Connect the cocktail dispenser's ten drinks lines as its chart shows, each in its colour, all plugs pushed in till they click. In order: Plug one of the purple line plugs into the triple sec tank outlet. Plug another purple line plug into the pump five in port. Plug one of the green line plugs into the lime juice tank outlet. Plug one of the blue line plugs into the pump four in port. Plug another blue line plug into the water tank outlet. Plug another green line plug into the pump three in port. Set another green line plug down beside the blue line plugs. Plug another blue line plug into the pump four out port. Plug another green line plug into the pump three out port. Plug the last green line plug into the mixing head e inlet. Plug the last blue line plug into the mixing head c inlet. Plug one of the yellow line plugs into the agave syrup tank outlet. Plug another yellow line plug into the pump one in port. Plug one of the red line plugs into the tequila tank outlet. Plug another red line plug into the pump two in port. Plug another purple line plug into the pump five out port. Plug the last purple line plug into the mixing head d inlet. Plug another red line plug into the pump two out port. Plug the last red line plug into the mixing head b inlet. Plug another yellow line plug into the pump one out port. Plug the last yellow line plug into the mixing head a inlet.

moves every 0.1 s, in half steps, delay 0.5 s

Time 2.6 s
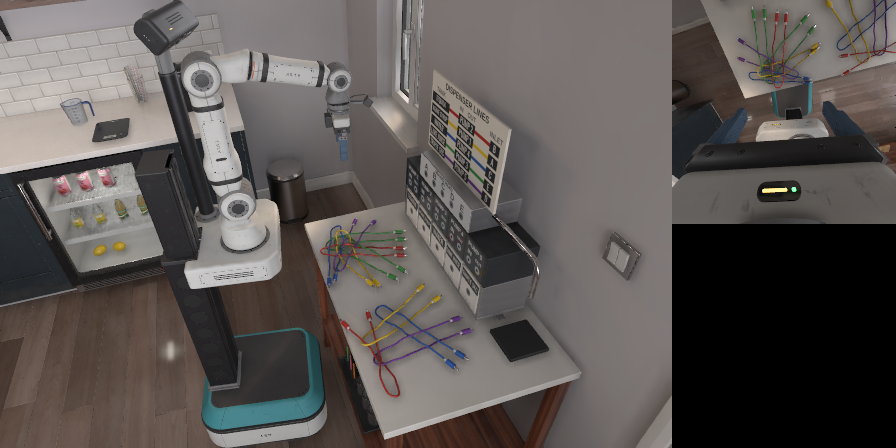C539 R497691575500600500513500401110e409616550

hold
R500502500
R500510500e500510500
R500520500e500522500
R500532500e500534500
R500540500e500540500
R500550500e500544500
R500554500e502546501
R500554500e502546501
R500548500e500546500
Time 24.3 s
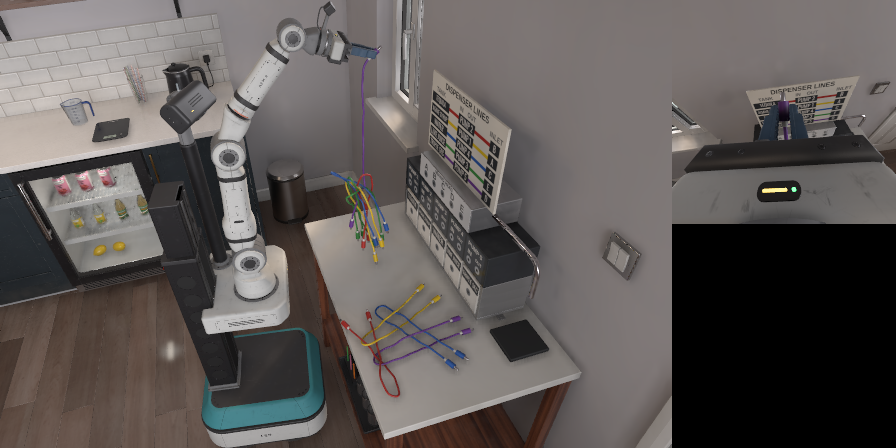C539 R523617574593532519520500402015e415673551

hold
hold
hold
hold
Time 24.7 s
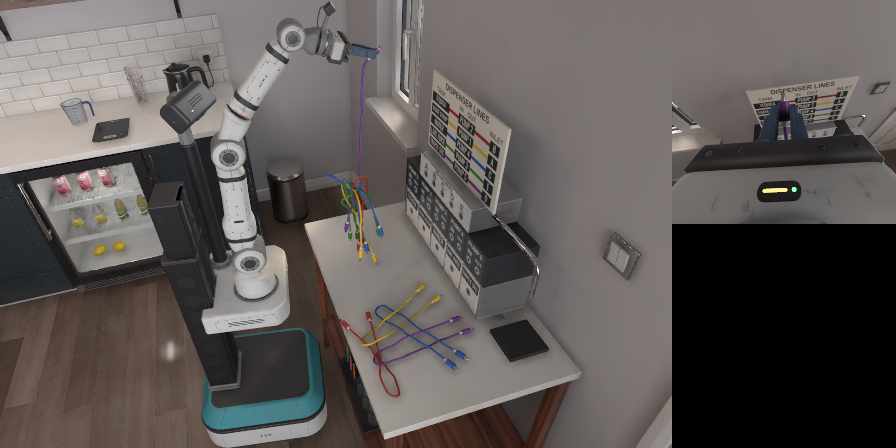C539 R523617574593532519520500402015e415673551

hold
hold
hold
hold
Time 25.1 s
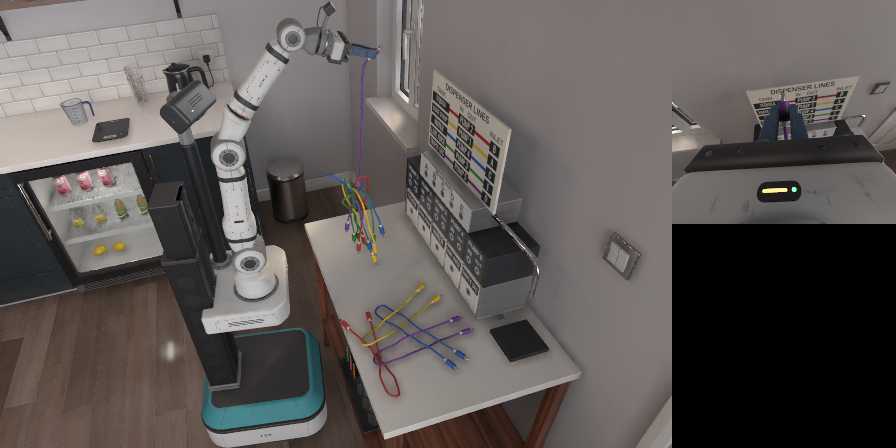C539 R523617574593532519520500402015e415673551

hold
hold
hold
hold
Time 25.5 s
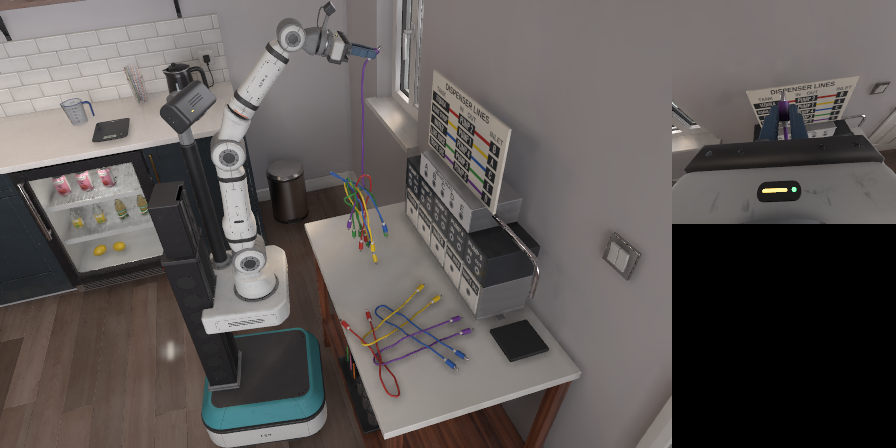C539 R523617574593532519520500402015e415673551

hold
hold
hold
hold
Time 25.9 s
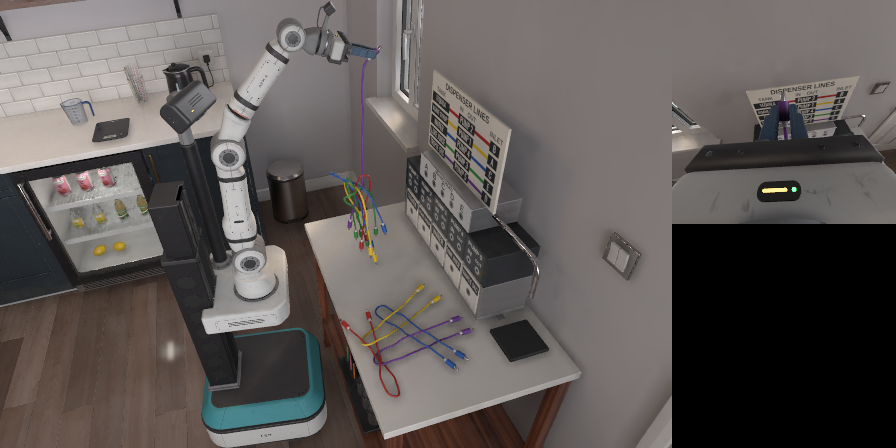C539 R523617574593532519520500402015e415673551

hold
hold
hold
hold
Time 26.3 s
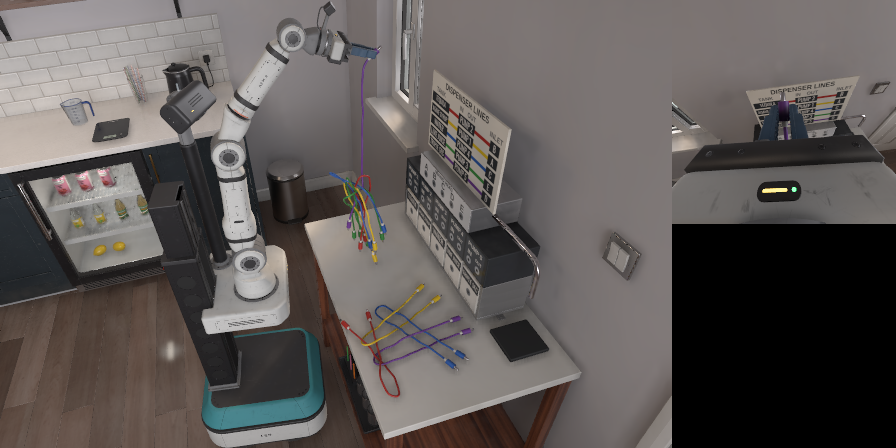C539 R523617574593532519520500402015e415673551

hold
hold
hold
R500460500505500484500
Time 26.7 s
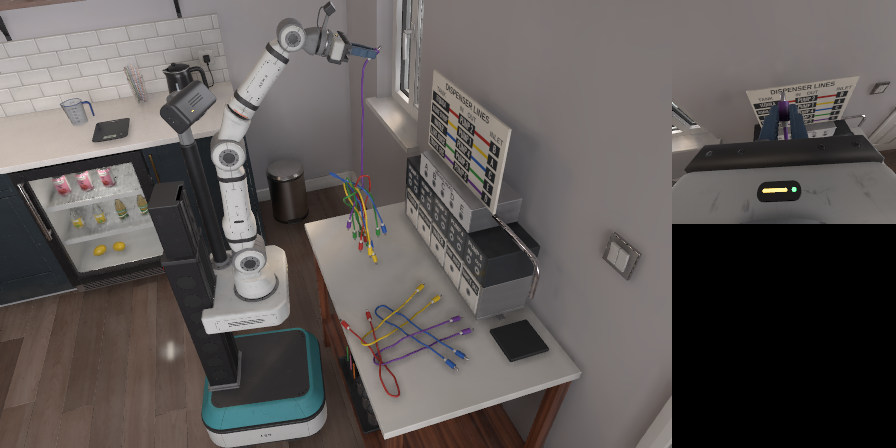C539 R523617574593532519520500402015e415673551

R498434499506498469500
R498478499506498473500
R498556499
R497604501
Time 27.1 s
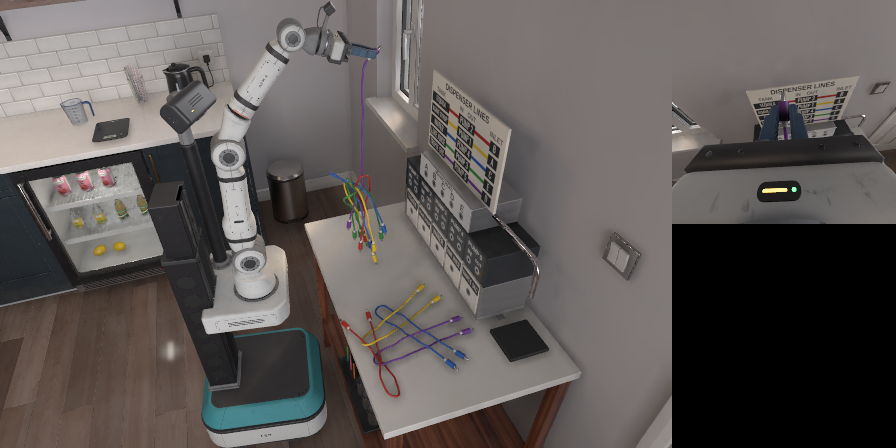C539 R523617574593532519520500402015e415673551

R496614500
R498614499
R500574500
R500492500
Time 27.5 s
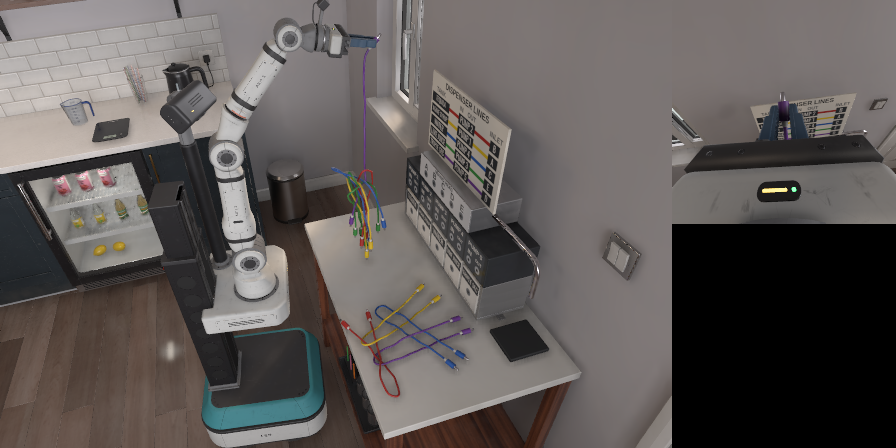C539 R523610574596519521521500402015e411673551

R502420501
R503390499
R502386501
R500390500
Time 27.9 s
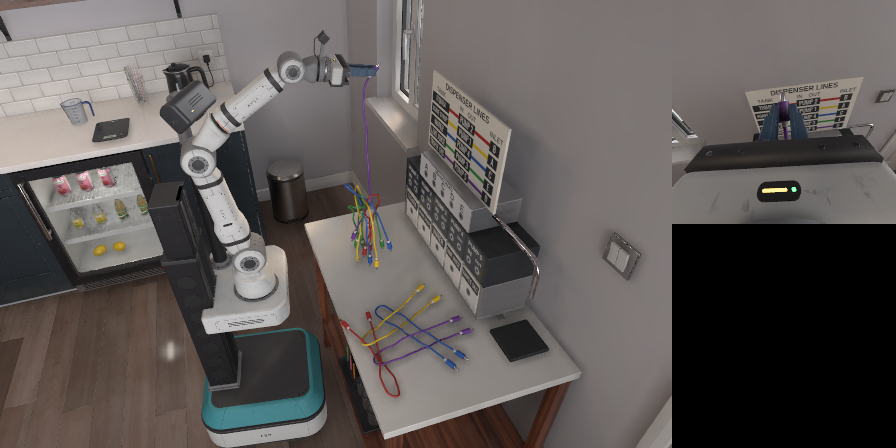C539 R523632574596517521521500402015e392675546

R502458501
R502540501
R494596499
R492610498
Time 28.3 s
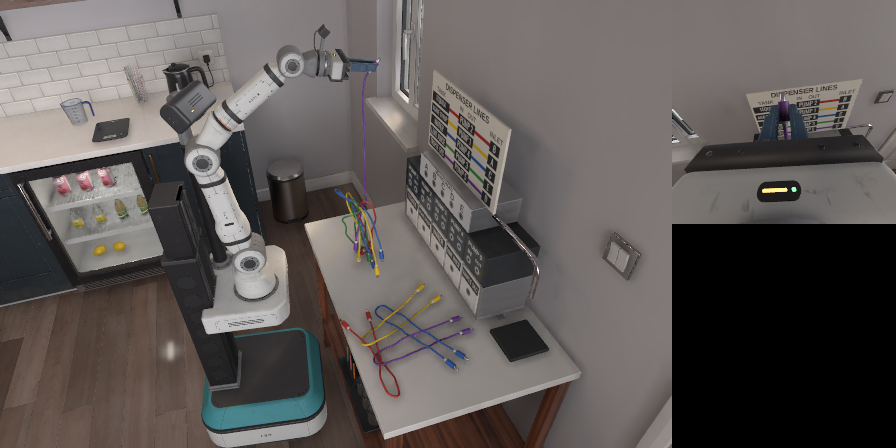C539 R523623574596518521521500402015e399674548

R500616500
R500590500
R498508499
R500430500
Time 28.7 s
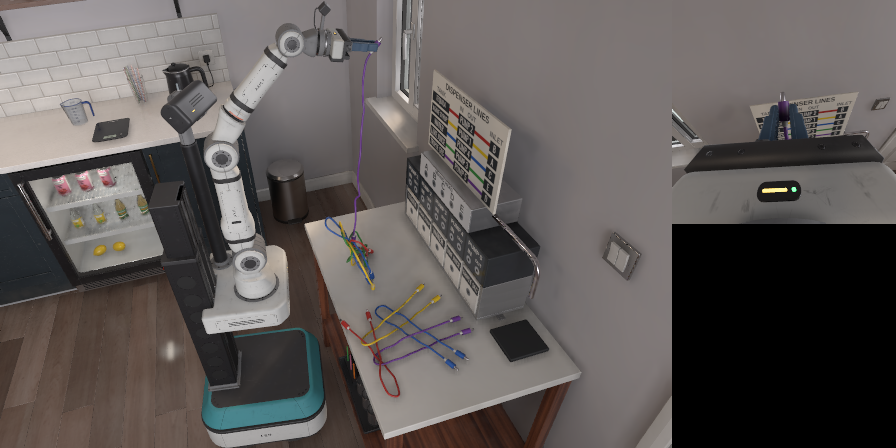C539 R524614574596518521521500402015e407673550

R503392499
R502388501
R500386500
R502442501
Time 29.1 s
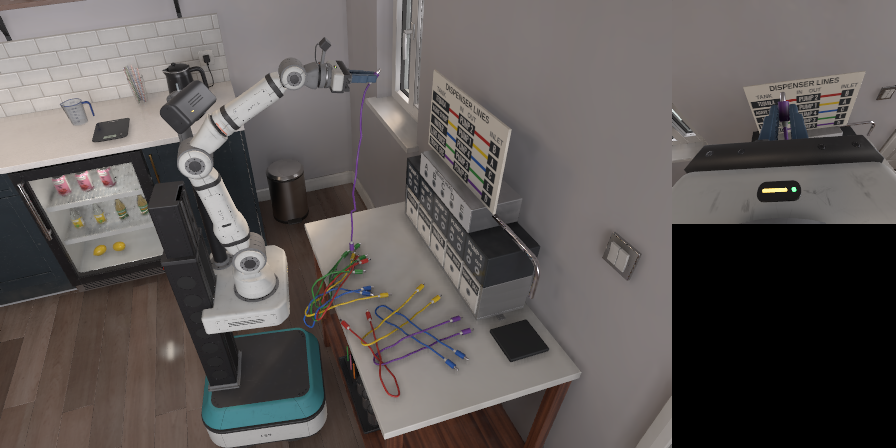C539 R523635574596517521521500402015e390676546

R502526501
R496588500
R492608498
R500614500
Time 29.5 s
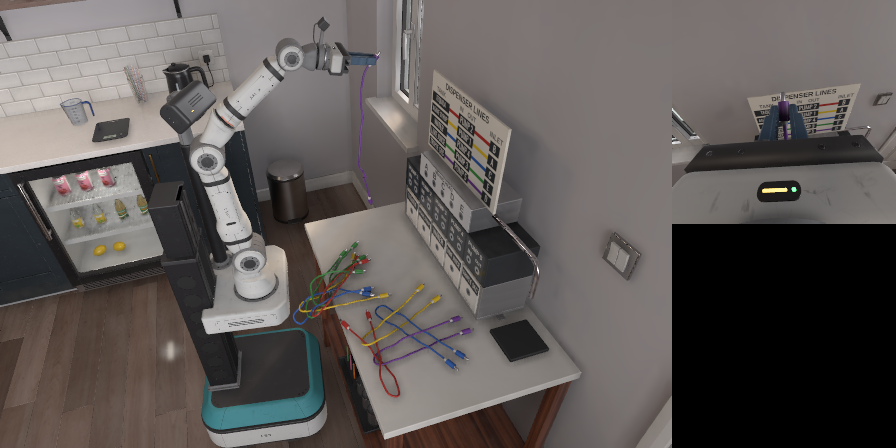C539 R523618574596518521521500402015e402674549

R500600500
R498526499
R498444499
R503394499
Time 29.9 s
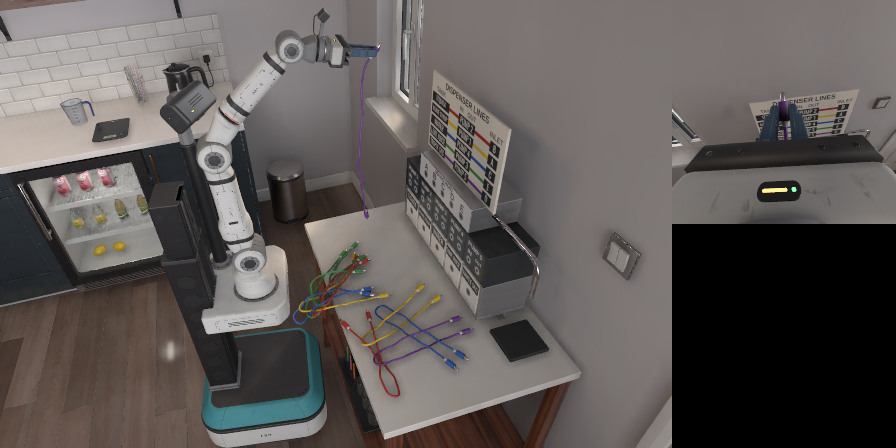C539 R523618574596517521521500402015e402674549

R502386501
R500386500
R502408501
R503448499
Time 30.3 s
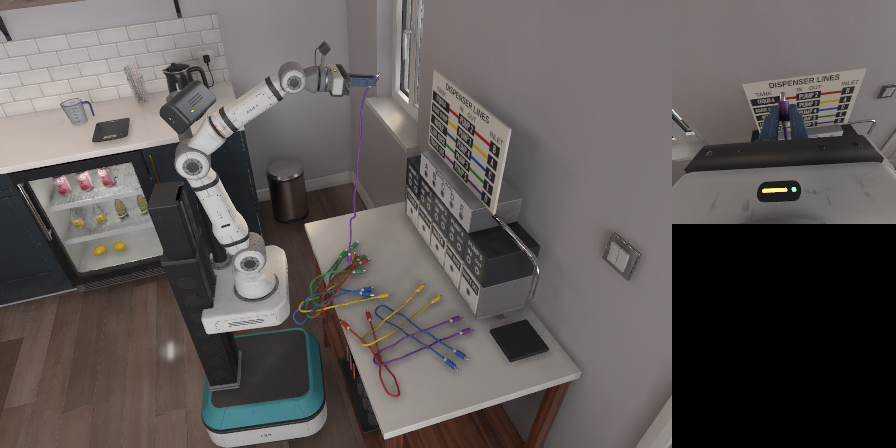C539 R523635574596517521521500402015e390676546

hold
hold
hold
hold
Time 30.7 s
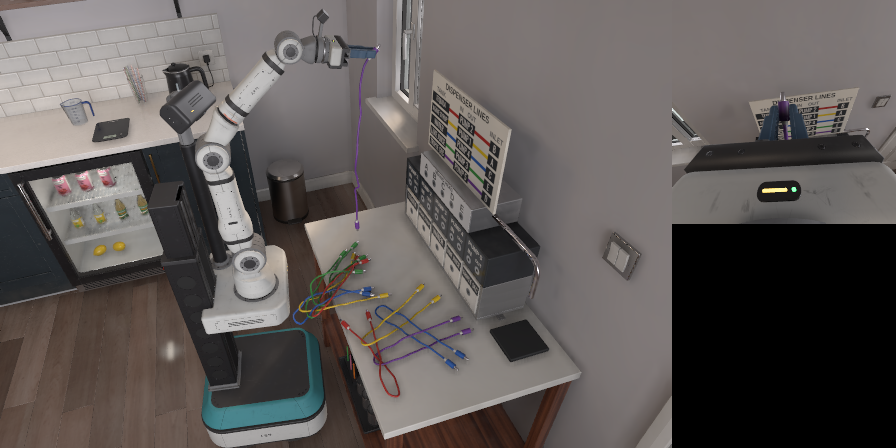C539 R523614574596518521521500402015e407673550

hold
hold
hold
hold
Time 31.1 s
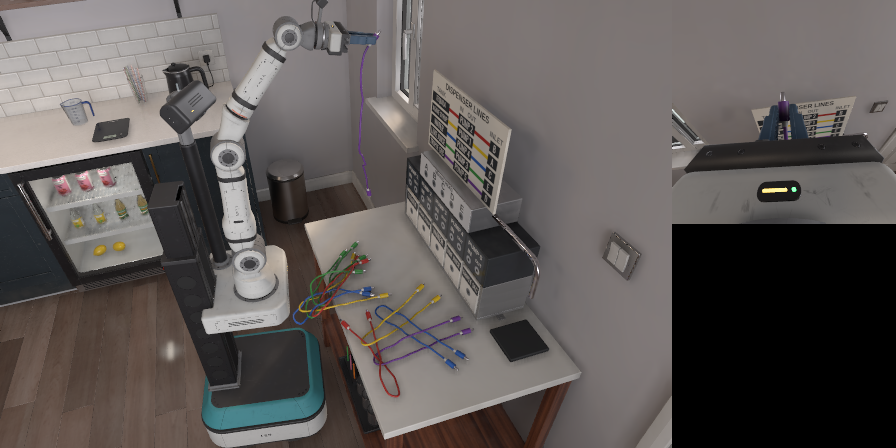C539 R523607574596518521521500402015e414673551

hold
hold
hold
hold
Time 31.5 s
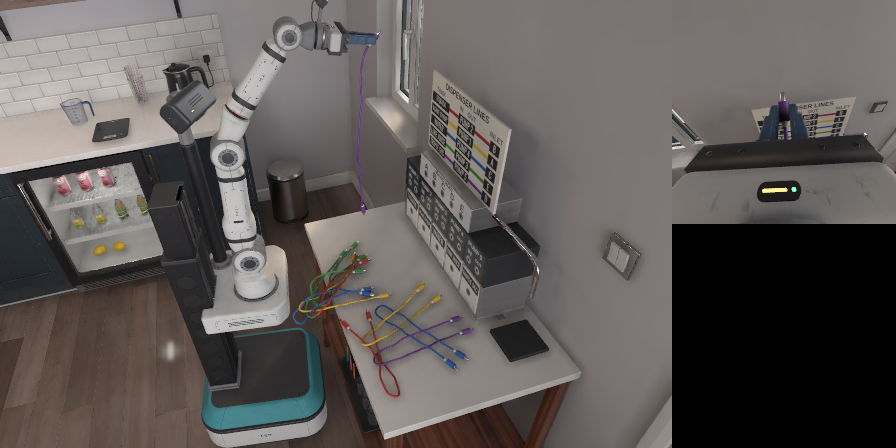C539 R523607574596518521521500402015e414673551

hold
hold
hold
hold
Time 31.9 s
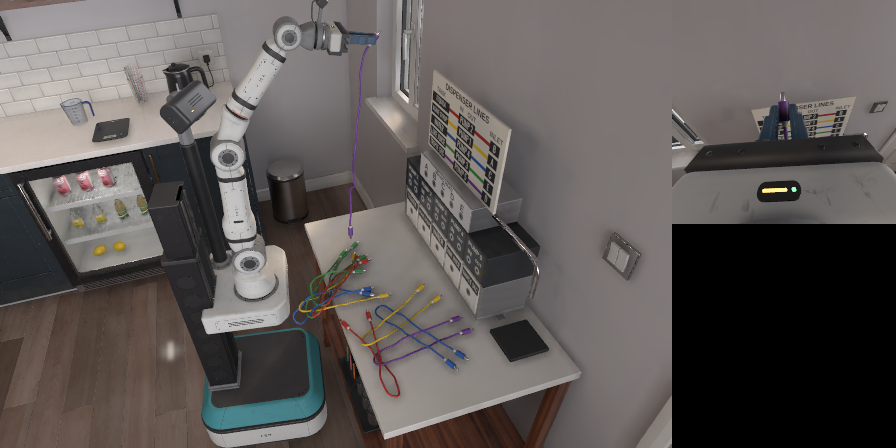C539 R523607574596518521521500402015e414673551

hold
hold
hold
hold
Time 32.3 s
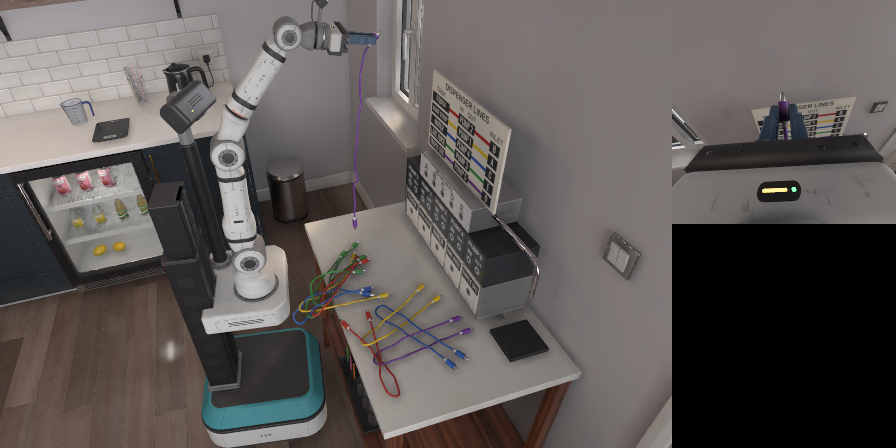C539 R523607574596518521521500402015e414673551

hold
hold
hold
hold
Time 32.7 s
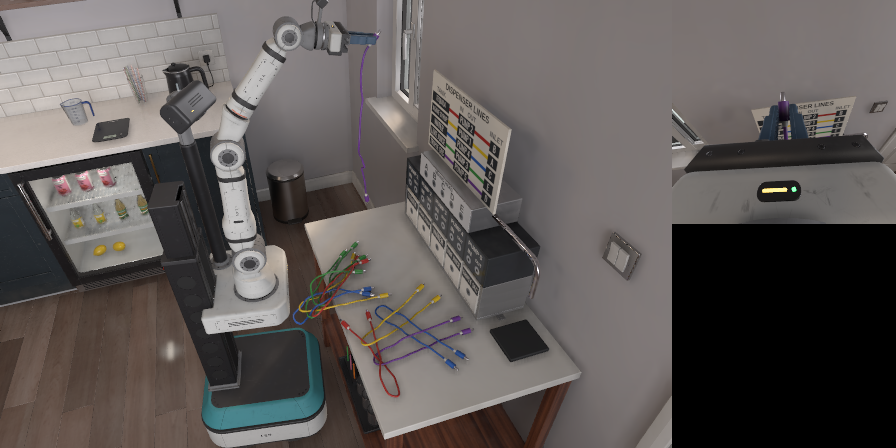C539 R523607574596518521521500402015e414673551

hold
hold
hold
hold
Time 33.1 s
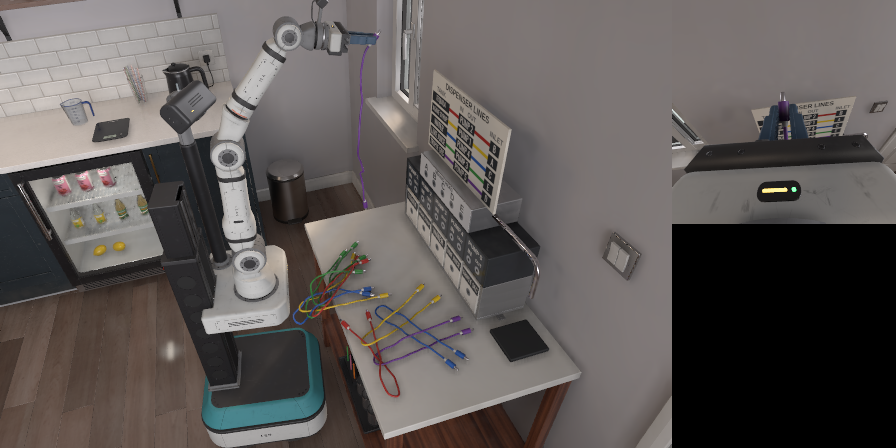C539 R523607574596518521521500402015e414673551

hold
hold
hold
hold
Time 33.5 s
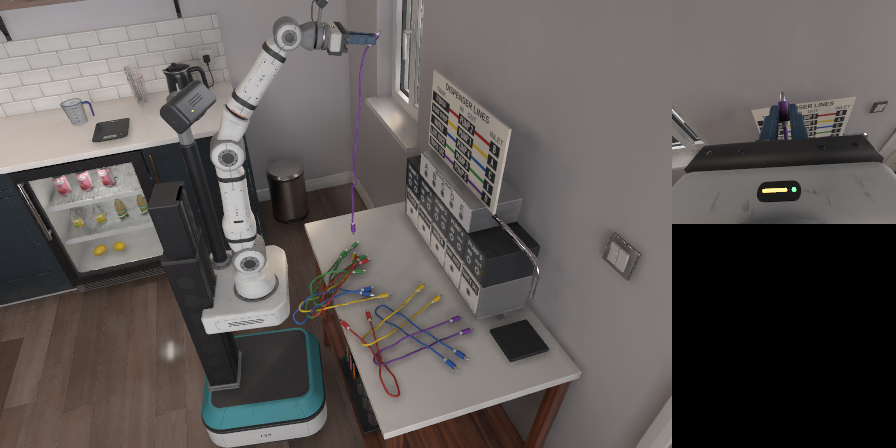C539 R523607574596518521521500402015e414673551

hold
hold
hold
hold
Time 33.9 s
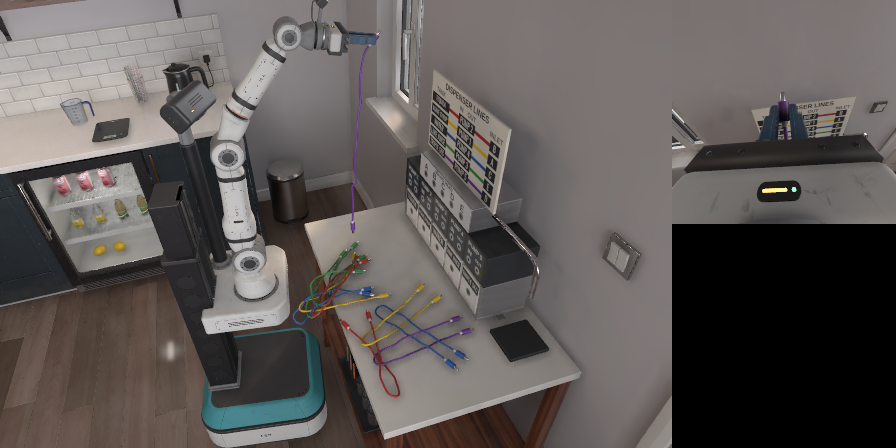C539 R523607574596518521521500402015e414673551

hold
hold
hold
hold
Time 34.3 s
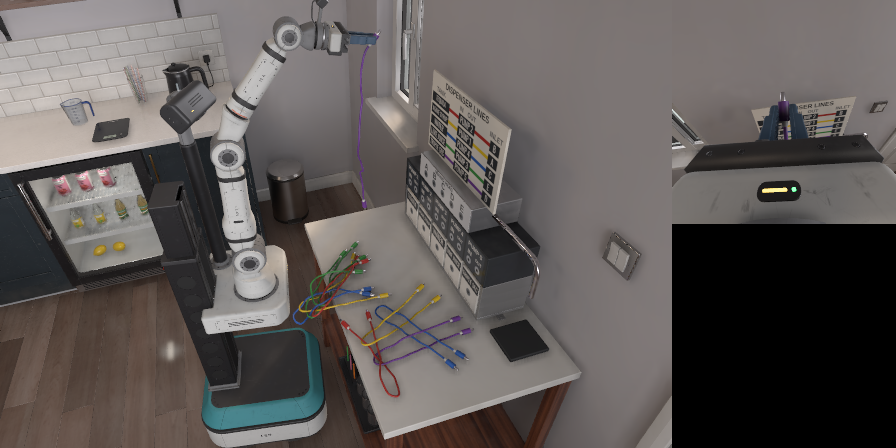C539 R523607574596518521521500402015e414673551

hold
hold
hold
hold
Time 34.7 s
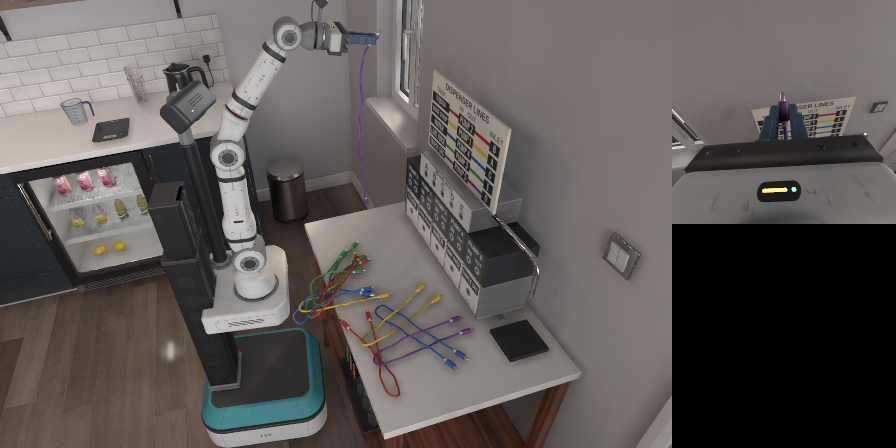C539 R523607574596518521521500402015e414673551

hold
hold
hold
hold
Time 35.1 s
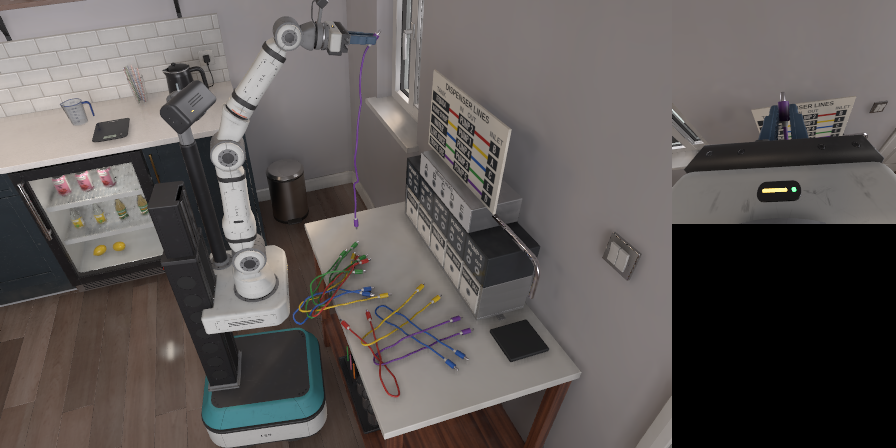C539 R523607574596518521521500402015e414673551

hold
hold
hold
hold
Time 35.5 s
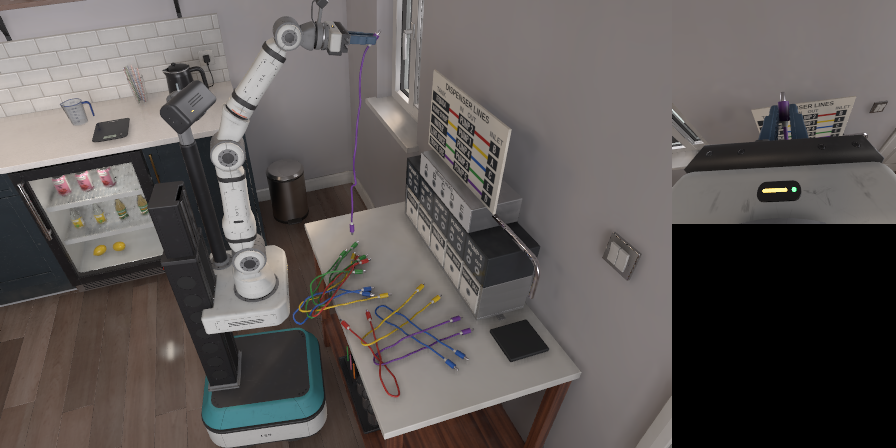C539 R523607574596518521521500402015e414673551

hold
hold
hold
hold
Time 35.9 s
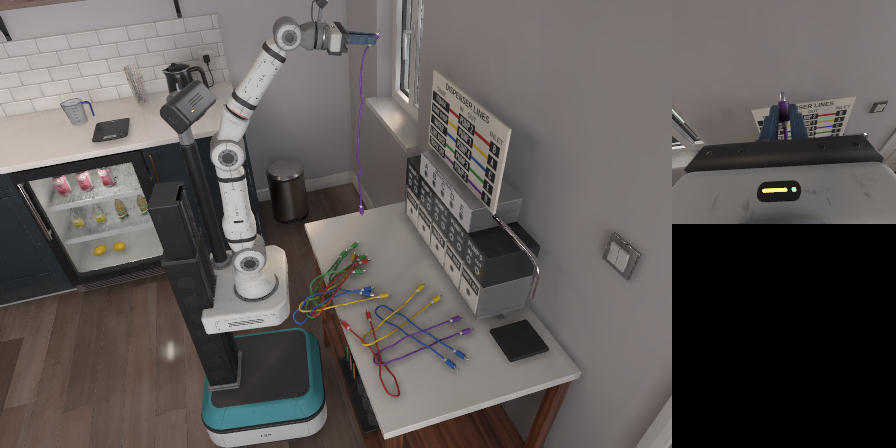C539 R523607574596518521521500402015e414673551

hold
hold
hold
hold
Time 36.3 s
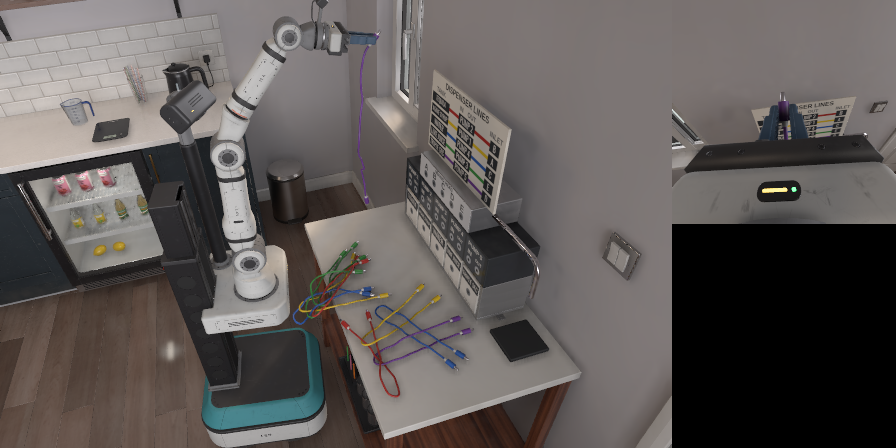C539 R523607574596518521521500402015e414673551

hold
hold
hold
hold
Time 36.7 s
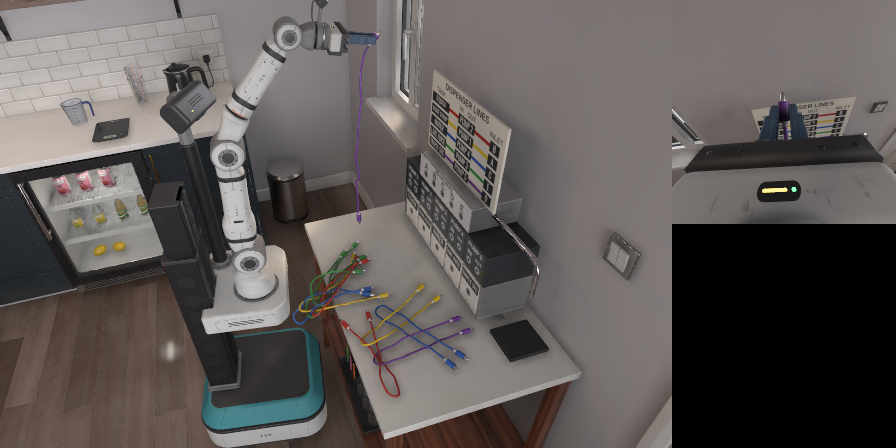C539 R523607574596518521521500402015e414673551

hold
hold
hold
hold
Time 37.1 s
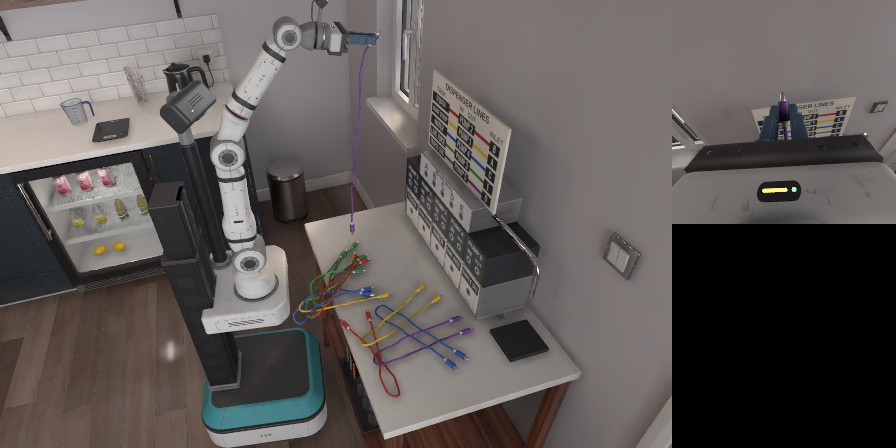C539 R523607574596518521521500402015e414673551

hold
hold
hold
hold
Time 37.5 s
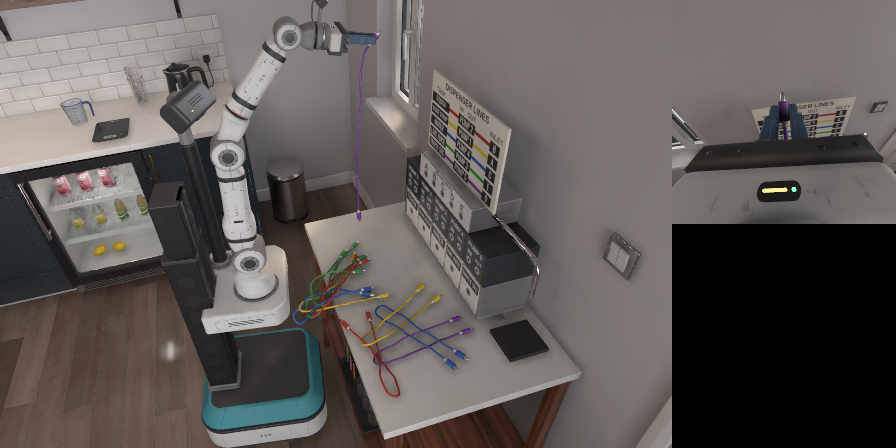C539 R523607574596518521521500402015e414673551

hold
hold
hold
hold
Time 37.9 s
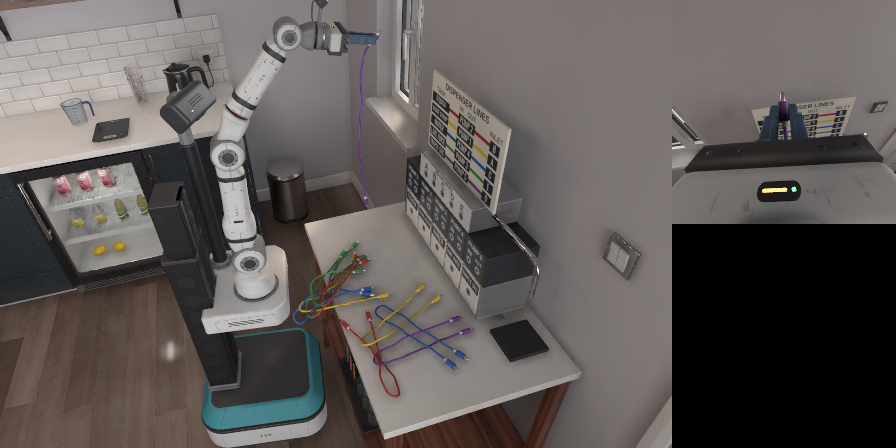C539 R523607574596518521521500402015e414673551

hold
hold
hold
hold
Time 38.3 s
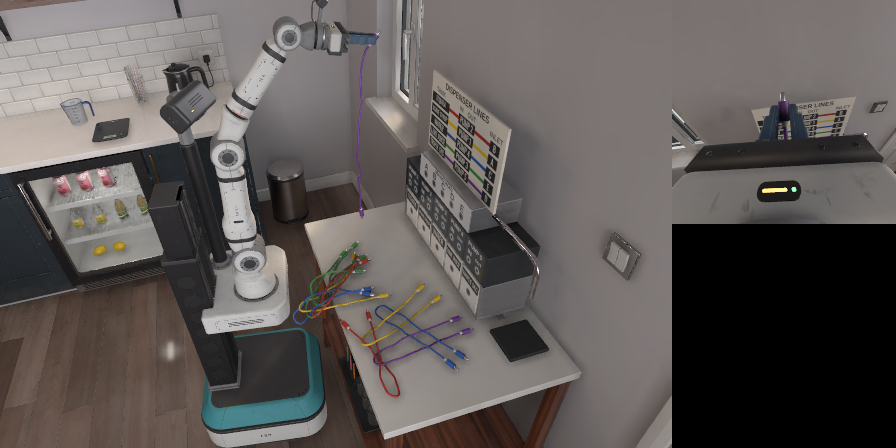C539 R523607574596518521521500402015e414673551

hold
hold
hold
hold
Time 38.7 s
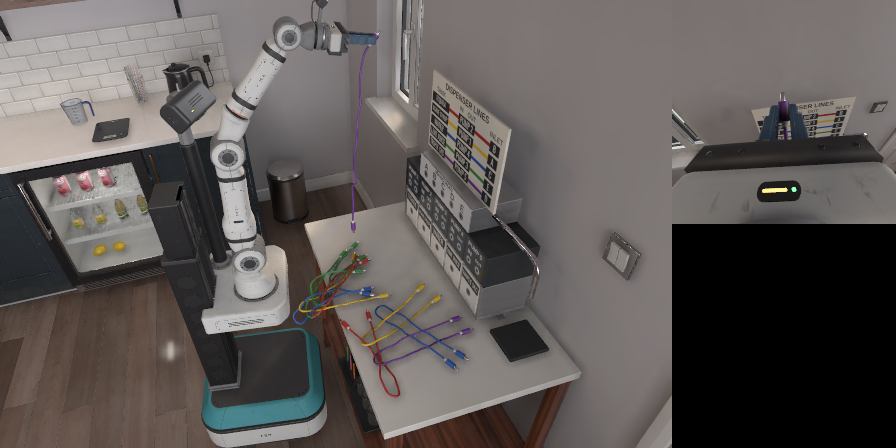C539 R523607574596518521521500402015e414673551

hold
hold
hold
hold
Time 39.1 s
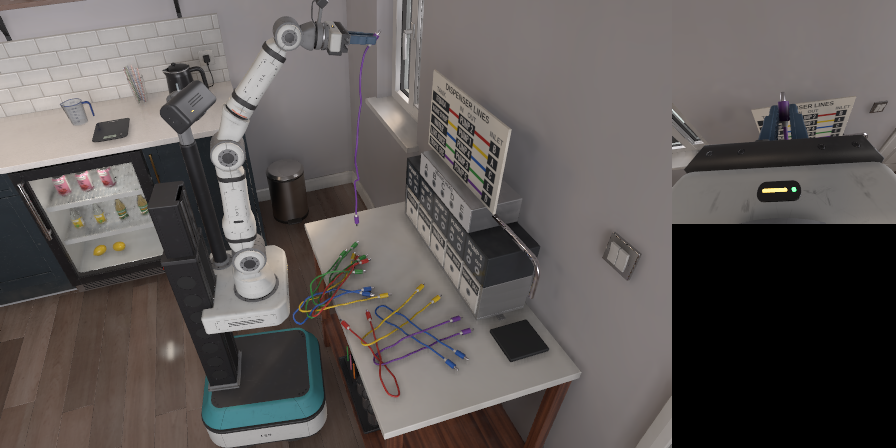C539 R523607574596518521521500402015e414673551

hold
hold
hold
hold
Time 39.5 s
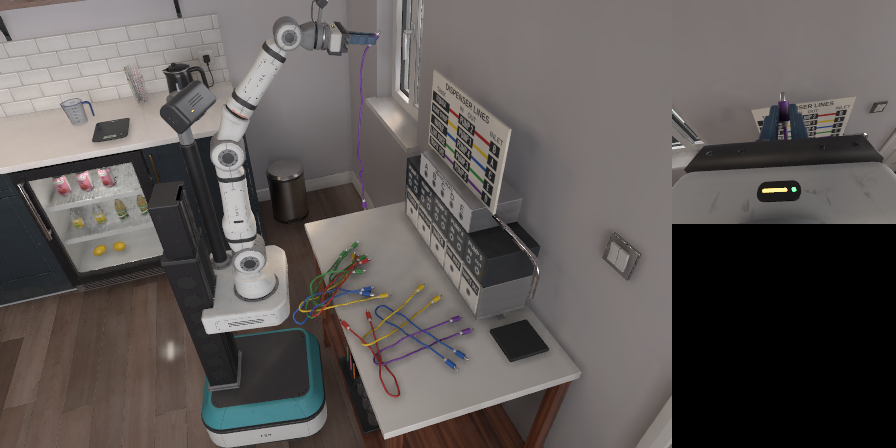C539 R523607574596518521521500402015e414673551

hold
hold
hold
hold
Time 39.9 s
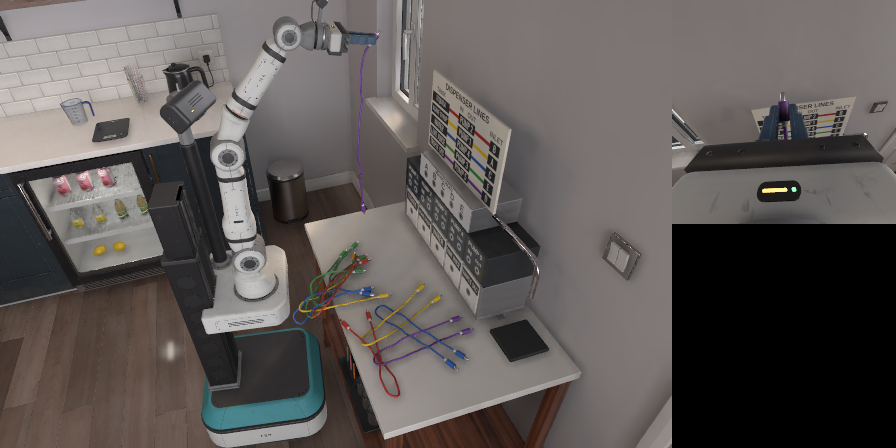C539 R523607574596518521521500402015e414673551

hold
hold
hold
hold
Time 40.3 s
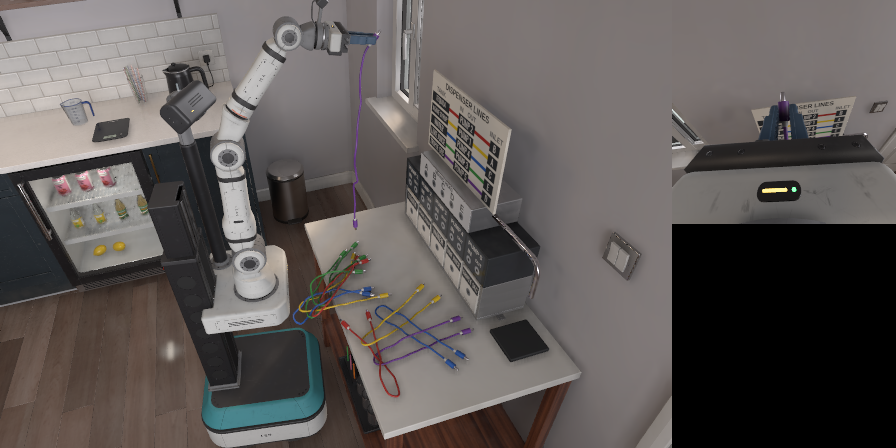C539 R523607574596518521521500402015e414673551

hold
hold
hold
hold
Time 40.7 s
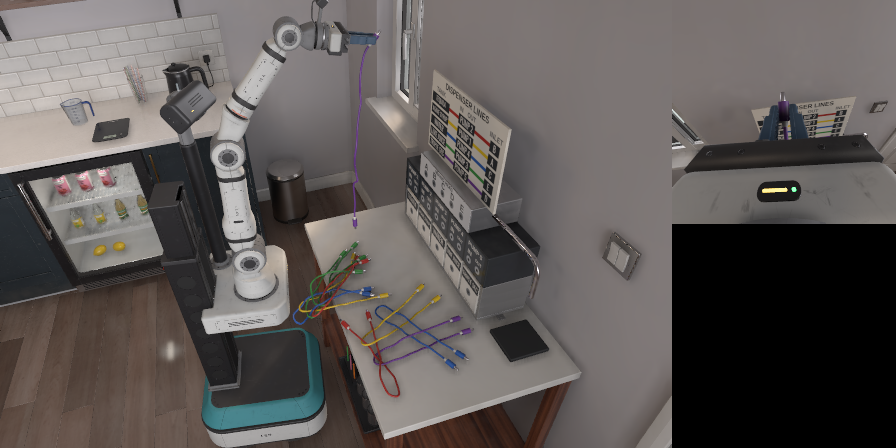C539 R523607574596518521521500402015e414673551

hold
hold
R502500501
R508500502
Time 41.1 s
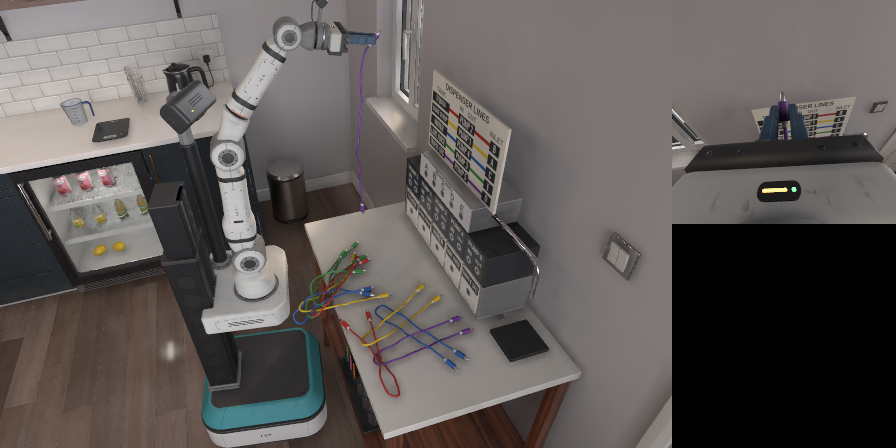C539 R523607574596518521521500402015e414673551

R514500504
R521500503
R526498503
R532502505
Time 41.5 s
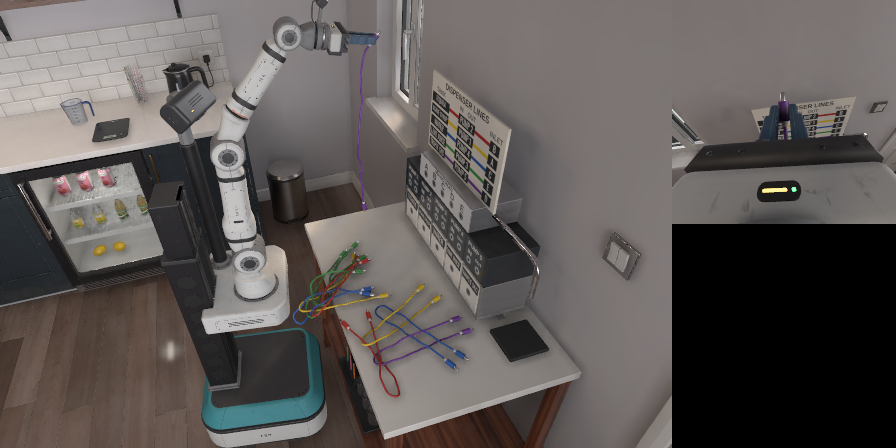C539 R523607574596518521521500402015e414673551

R540520507498502503500
R545540505498502508500
R548558505498502511500
R550568501497500512500
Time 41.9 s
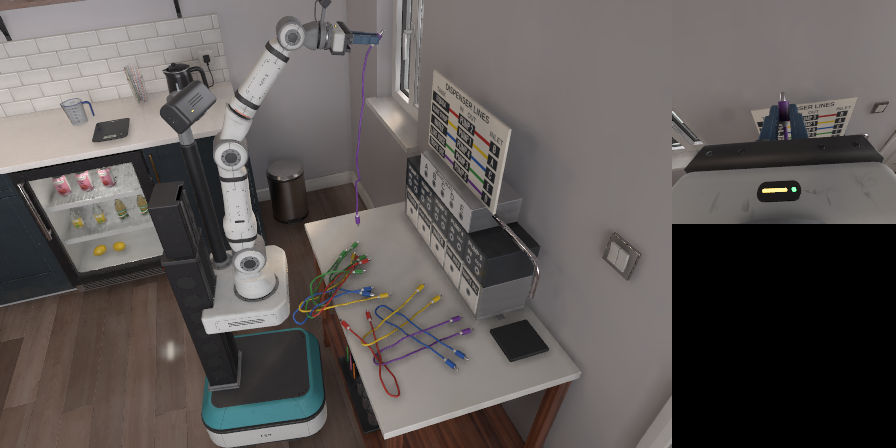C539 R525607575596518521521500402015e417673552

R550572497496500514500
R551574492496502514500
R551580488497504517500
R548584484497504517500
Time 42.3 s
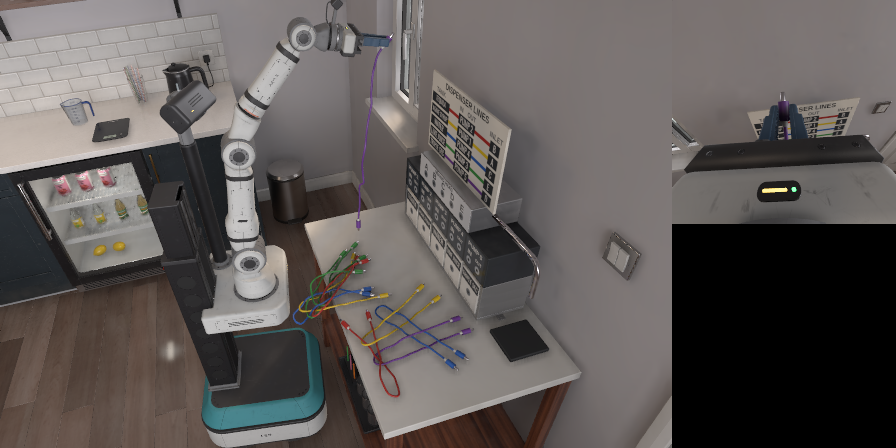C539 R533611576596520520520500402015e422674553

R542592476495506520500
R537598468496508523500
R526600462496510523500
R519598455496512523500
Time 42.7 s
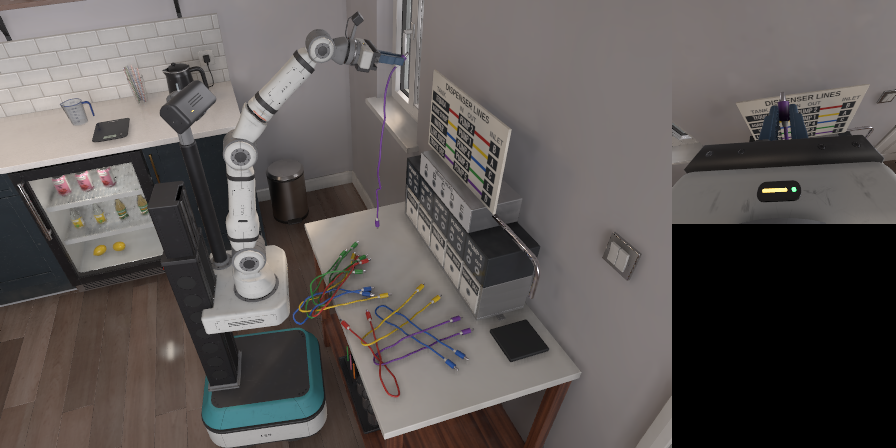C539 R543625575594529519520500402015e423674553

R509594448497512521500
R501590443497510521500
R494588439498508520500
R489586436497506517500
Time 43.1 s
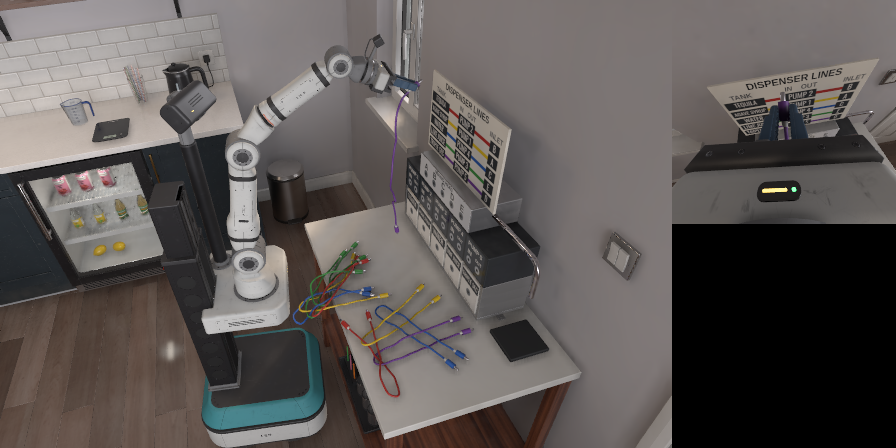C539 R552643571590542515516500401015e425674553

R482584432499502513500
R479582428498500511500
R476582426499498509500
R475584428499496509500
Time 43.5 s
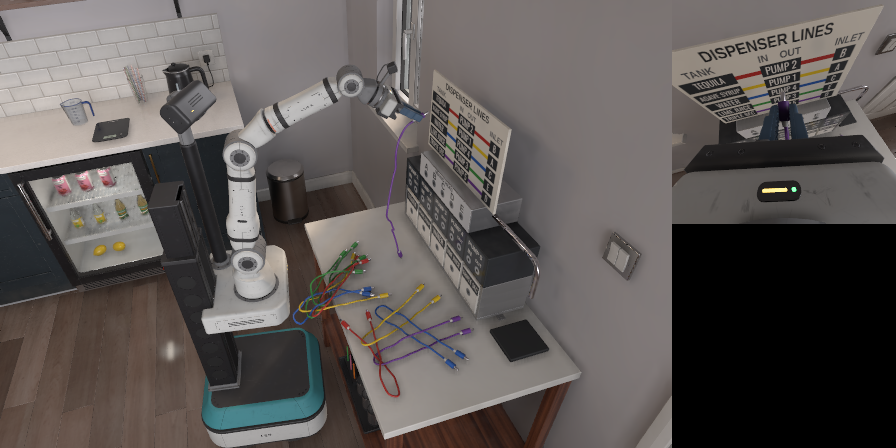C539 R555663561583555507509500400015e424674552

R473584427500496507500
R477582427499494506500
R479584428499494506500
R484590431498494508500
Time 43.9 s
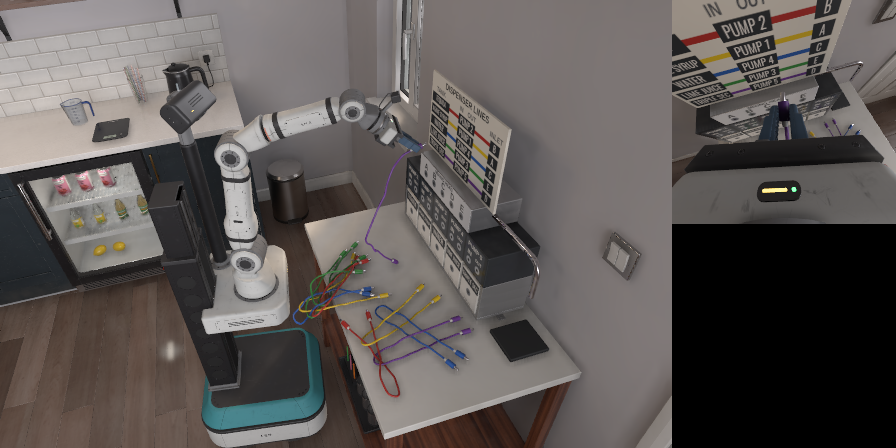C539 R552680547578563505507500400015e418673550

R490596434498494511500
R498598439498492511500
R510600443498492511500
R521602452497492510500
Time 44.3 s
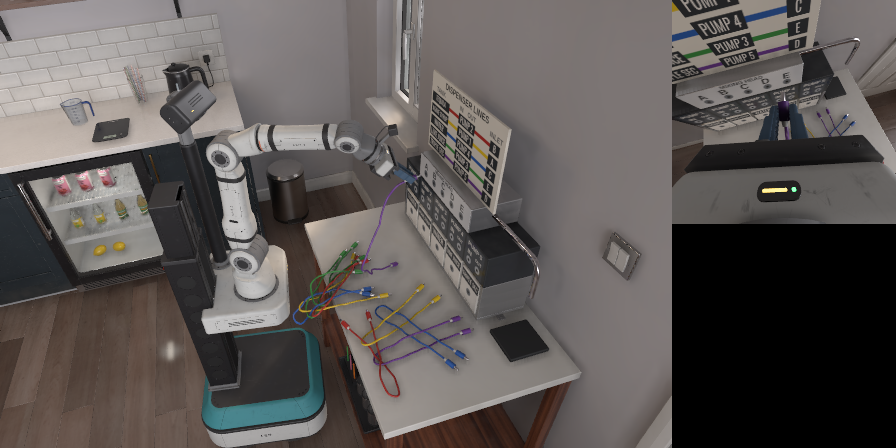C539 R546696533575566508510500401015e414673550

R531602462496492511500
R539602472496492514500
R547600479496492514500
R549600482497492512500
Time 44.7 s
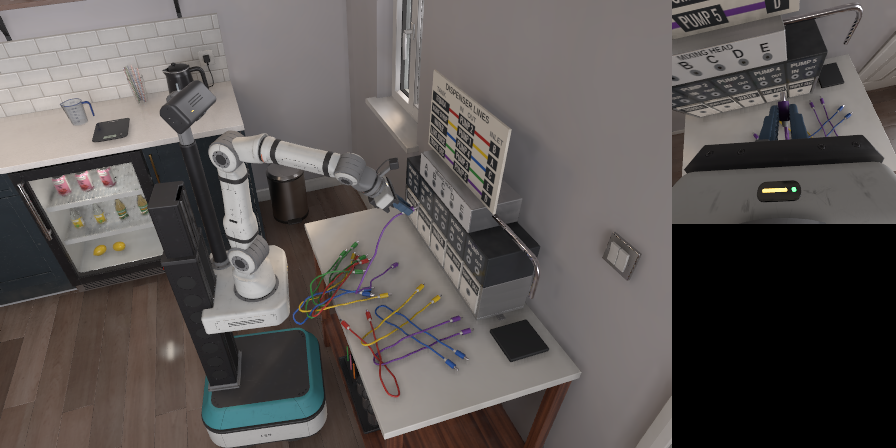C539 R544715519570570511515500401015e417673549

R550600485496494511500
R551600488497496510500
R553600491497496510500
R552602493498496508500
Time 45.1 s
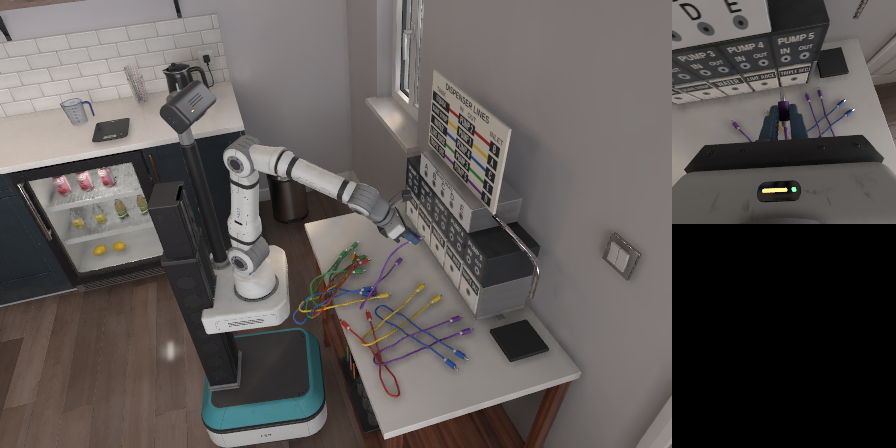C539 R550736511564576514521500402015e430675543

R553600496499498506500
R551600499499500506500
R554596503497500505500
R554590506498500503500
